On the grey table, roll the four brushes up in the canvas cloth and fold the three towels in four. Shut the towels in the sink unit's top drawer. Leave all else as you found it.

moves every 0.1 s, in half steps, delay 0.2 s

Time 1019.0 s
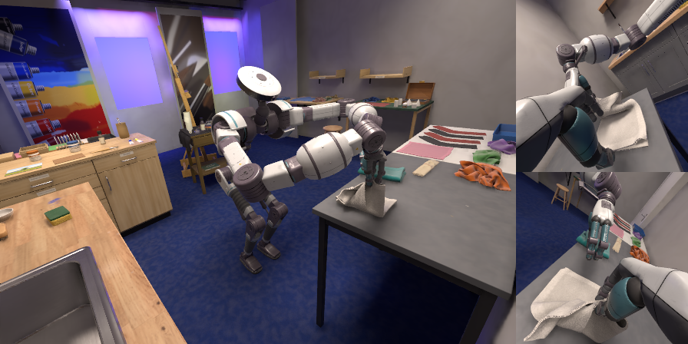C524 R610619462496600496576505565000t521548654i530567655m504563655e489600442 L621620505496593463542536584071t521485653i530391655m506396654e648577658

L437498455503486492500i500504500e515474433
L442500448505484492500t500495500i500504500e516478417
L442500446505484492500t500501500i500501500e515484409
L440500445503484492500t500501500i500501500
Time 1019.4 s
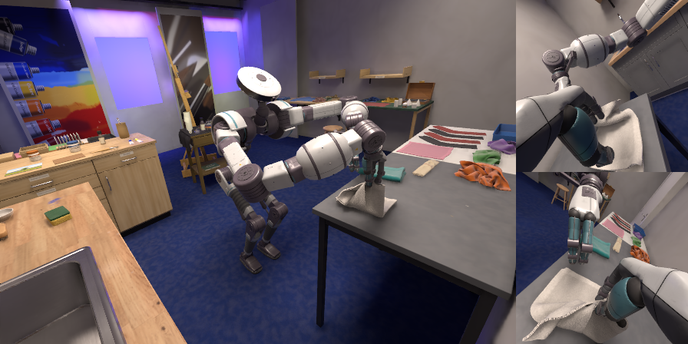C524 R610619462496600496576506565000t521548654i530567655m504563655e489600442 L604618498507593464536531588061t521482653i530401655m506402655e650571644

L440498445503484492500
L440498445503484492500
L444500446503486492500e496486389
L458506447502490494500
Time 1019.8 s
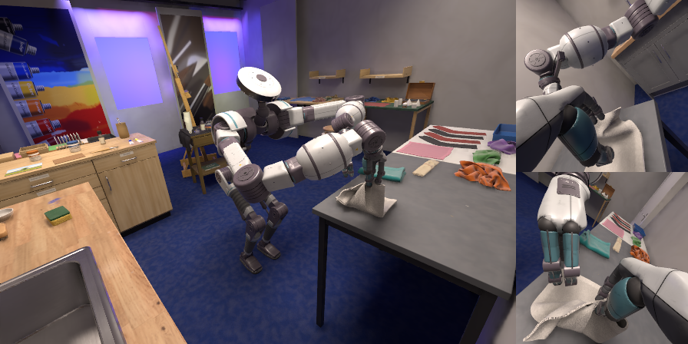C524 R610619462496600496576506565000t521548654i530567655m504563655e489600442 L592617487516593468527527592060t521482653i530402655m506402655e652570623

L472512448
L480518448
L484514451
L490508469
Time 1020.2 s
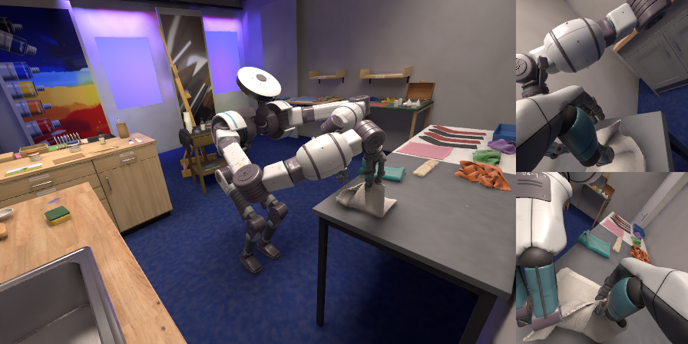C524 R610619462496600496576505565000t521548654i530567655m504563655e489600442 L584619475520593471522524594060t521482653i530403655m506402655e651569605

L495504490
hold
hold
hold
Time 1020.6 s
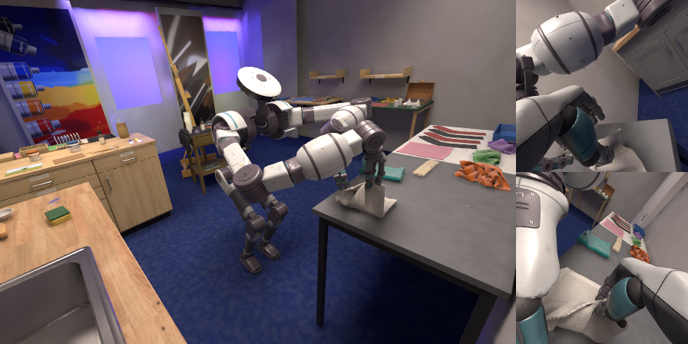C524 R610619461496600496576505565000t521548654i530567655m504563655e489600442 L582621470520593471522525594060t521482653i530403655m506402655e650570601

hold
L500498498
hold
hold
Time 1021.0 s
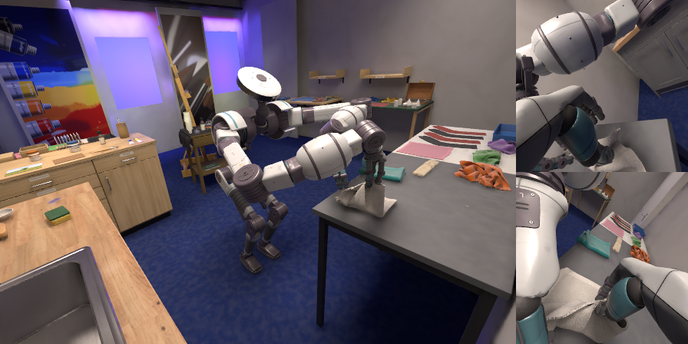C524 R610619462496600496576505565000t521548654i530567655m504563655e489600442 L582621470520593471522525594060t521482653i530403655m506402655e650570601

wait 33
L504512496
L507526490e500508496
L509534489
L507532488
